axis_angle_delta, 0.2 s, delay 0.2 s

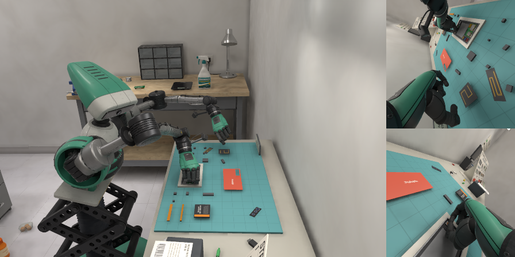R 490 -74 15, 6 -16 -99, 35 -92 17, 0, tips 18 40 107, 19 51 108, 7 43 69, -10 41 61, -21 40 55. L 625 212 70, 44 0 -90, 0 100 0, 31, tips 16 -15 108, 16 -79 109, 6 -43 74, -10 -40 66, -21 -39 59. Base. Camera 583 -1165 752, -8 91 -40, 100 6 -4

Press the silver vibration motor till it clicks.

right position: 0.0 0.0 -0.9; thumb: 0.1 0.4 -0.3; index: 0.1 -0.4 -0.3; middle: -0.1 0.0 -0.1; ring: 0.0 0.0 0.0; little: 0.0 0.0 0.0
left position: 0.0 0.0 0.0; gripper: 3.1; thumb: -0.1 0.1 0.0; index: 0.0 0.0 0.0; middle: 0.0 0.0 0.0; ring: 0.0 0.0 0.1; little: 0.0 0.0 0.0
